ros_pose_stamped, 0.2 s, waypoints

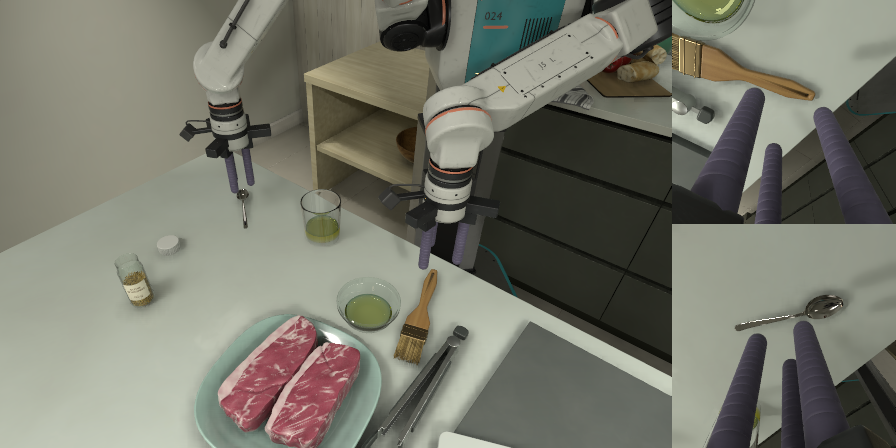R 324 -622 76, 0 -1 -100, -78 -63 0, 30. L 590 -259 86, 0 0 -100, -99 -11 0, 51. Camera 1144 -453 620, -77 3 -63, 6 100 -2
right_pose: {position: {x: 0.3236, y: -0.6219, z: 0.0761}, orientation: {x: 0.902, y: -0.432, z: 0.003, w: 0.001}}
right_gripper: {position: 0.0297}
left_pose: {position: {x: 0.5901, y: -0.2592, z: 0.0856}, orientation: {x: -0.747, y: 0.665, z: 0.001, w: 0.002}}
left_gripper: {position: 0.0515}

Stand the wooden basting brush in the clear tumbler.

right_pose: {position: {x: 0.3231, y: -0.6213, z: 0.0688}, orientation: {x: 0.901, y: -0.434, z: 0.003, w: 0.001}}
left_pose: {position: {x: 0.5900, y: -0.2593, z: 0.0783}, orientation: {x: -0.744, y: 0.669, z: -0.002, w: 0.000}}
